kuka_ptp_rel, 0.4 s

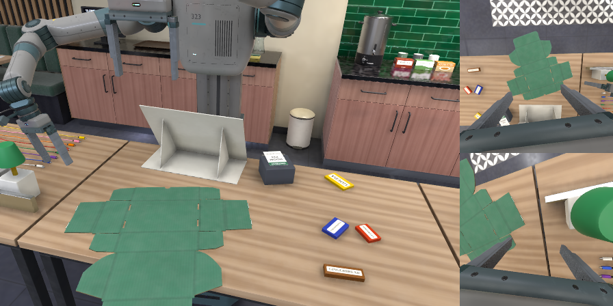R joints 26 79 -47 102 93 -68 40, 443 -497 143, -3 29 -96, -42 -87 -25, 128. L joints 103 2 -79 78 -80 103 -101, 588 -93 512, 0 0 -100, 0 -100 0, 128. Torso joints 894. Base. Camera 1335 181 724, -87 -7 -48, -11 99 4

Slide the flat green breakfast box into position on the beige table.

R: PTP_REL {A1 13.30, A2 -8.47, A3 -17.39, A4 -0.23, A5 -5.10, A6 1.94, A7 3.48}
L: PTP_REL {A1 0.14, A2 -0.07, A3 0.07, A4 -0.10, A5 0.10, A6 0.11, A7 0.01}
SET_torso({t1 -1.6})
